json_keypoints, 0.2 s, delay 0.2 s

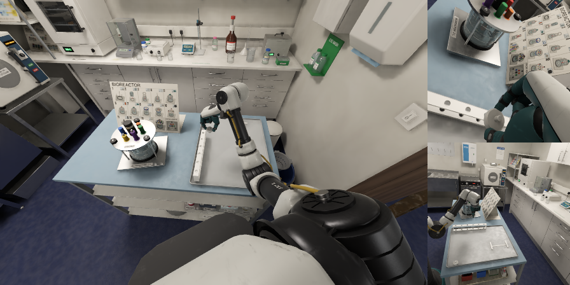R 515 -225 207, -1 1 -100, 69 73 1, 14, tips 15 26 124, 15 66 125, 7 45 63, -10 43 56, -22 41 51. Base. Head -25 50. Camera 62 -36 688, 58 -27 -77, -42 -91 0
{"arm": {"points": [515.9, -226.1, 326.8, 503.4, -237.2, 206.7, 527.1, -212.1, 206.9], "thumb": [14.9, 26.0, 124.2], "index": [14.8, 66.2, 125.0], "middle": [6.5, 44.7, 62.8], "ring": [-10.0, 43.2, 55.7], "little": [-21.8, 41.5, 50.7]}, "base": [0.0, 0.0, 0.000], "head": [-0.437, 0.871]}

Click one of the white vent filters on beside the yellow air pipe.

{"arm": {"points": [526.9, -222.8, 333.6, 519.5, -229.5, 213.6, 533.9, -215.6, 213.6], "thumb": [18.4, 63.0, 109.2], "index": [21.8, 31.9, 109.2], "middle": [6.5, 44.8, 62.7], "ring": [-10.1, 43.4, 55.5], "little": [-21.4, 41.5, 50.7]}, "head": [-0.435, 0.872]}
